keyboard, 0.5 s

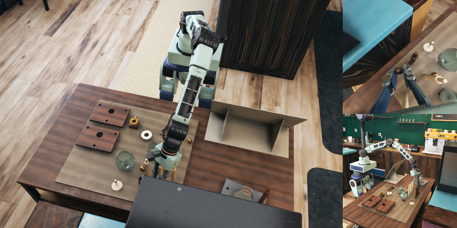R -50 1126 537, -30 90 -32, -73 -1 68, 18. Base. Camera 2060, 1 78 63, 100 -1 0

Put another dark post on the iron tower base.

> d38 r51 s8 q5 x18
